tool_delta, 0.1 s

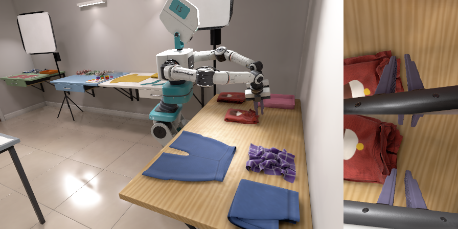R 493 517 1191, 26 92 30, 92 -15 -36, 18. L 538 520 1311, 15 99 -1, 92 -14 -36, 18. Base. Camera 1369, -3 38 92, 100 8 0

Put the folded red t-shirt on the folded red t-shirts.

R503505493498500499500 L501504493498500500500 B500500500
